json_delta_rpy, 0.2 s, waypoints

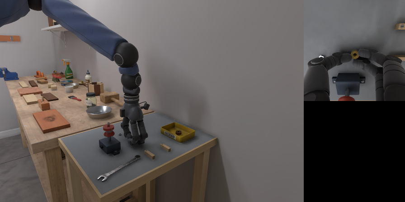R 604 -605 7, 0 0 -100, -61 -79 0, 7, tips 0 -18 158, 15 19 160, -15 6 158. Base. Camera -61 -886 405, 92 27 -29, 29 -96 1

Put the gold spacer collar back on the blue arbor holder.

{"arm": {"position": {"x": -0.4, "y": 0.7, "z": 19.2}, "grip": 0.00, "thumb": {"thumb_x": 0.0, "thumb_y": 5.8, "thumb_z": -3.1}, "index": {"index_x": 0.0, "index_y": -8.0, "index_z": -3.0}, "middle": {"middle_x": 0.0, "middle_y": -0.2, "middle_z": 0.0}}}
